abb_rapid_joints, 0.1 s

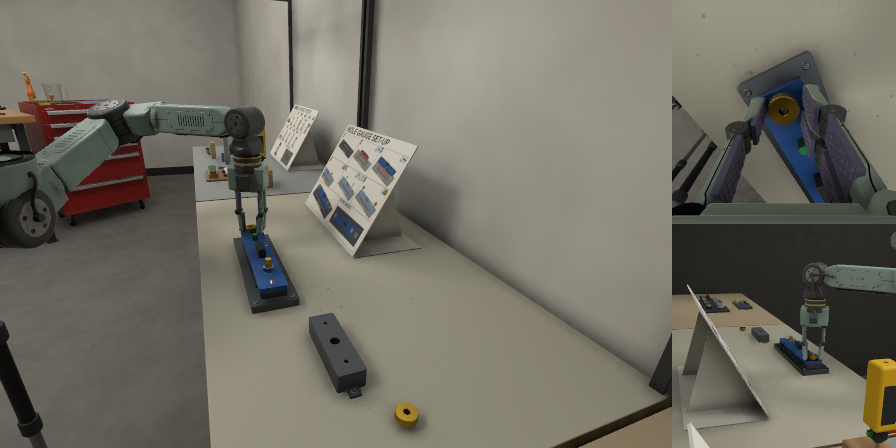R joints -60 110 81 110 69 91 -106, 674 16 862, 0 0 -100, 82 -58 0, 34. Torso joints 544. Camera 425 -815 1206, 47 80 -37, 86 -50 2
MoveAbsJ [-60.4,109.6,81.3,109.9,68.7,91.1,-106.0], vmax, fine, tool0;
g_MoveTo 34.2;
Set_torso [543.8];

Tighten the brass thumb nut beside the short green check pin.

MoveAbsJ [-60.2,108.6,80.7,109.9,69.4,92.1,-97.9], vmax, fine, tool0;
g_MoveTo 0.3;
